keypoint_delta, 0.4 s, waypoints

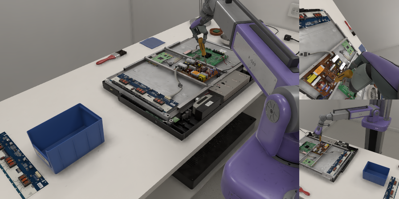R 237 555 1224, 30 95 3, -70 20 68, 2, tips 16 30 122, 16 63 122, 7 32 70, -8 29 64, -17 30 57. Camera 1596, -1 59 80, 100 2 0

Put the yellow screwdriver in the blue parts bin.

R536491484469509516475503510t505532484i506468487m500500501r500500499l501500501
